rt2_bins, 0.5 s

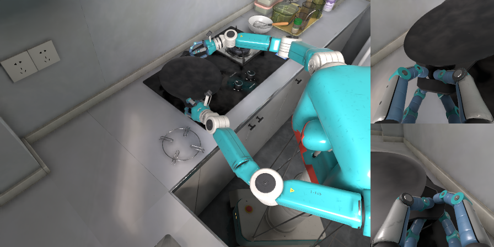R 511 -632 77, 94 24 -25, 5 -81 -58, 3, tips 0 -5 116, 12 0 120, 0 11 120, -7 0 119. L 526 -286 64, 43 -81 -39, -78 -55 30, 11, tips 0 12 121, 17 0 122, 0 -12 121, -8 0 118. Camera 573 459 884, -2 -62 -79, -100 2 2

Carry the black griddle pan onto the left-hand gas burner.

0 127 125 127 131 134 128 255 128 126 129 131 129 131 128 130 130 127 128 129 126 135 128 135 157 129 152 128 140 130 134 128 129 128 113 130 116 128 131
